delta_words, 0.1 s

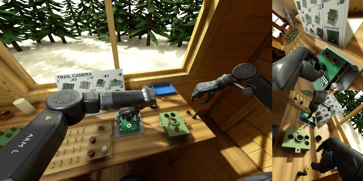R 356 393 367, -1 100 0, -96 -1 29, 23, tips 15 20 125, 15 73 126, 6 44 74, -10 40 66, -21 39 59. L -46 500 340, 0 100 0, 98 0 -18, 15, tips 16 -26 124, 16 -67 125, 7 -43 68, -10 -40 61, -21 -39 55. Base. Camera 565, 0 65 76, 100 -1 0

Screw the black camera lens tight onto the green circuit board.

R up 1t500500500i500499500m500500500r500500500l500500500 L right 0 cw 28 close 15t501490498i502512497m500500498r500500498l500500498 B500500500
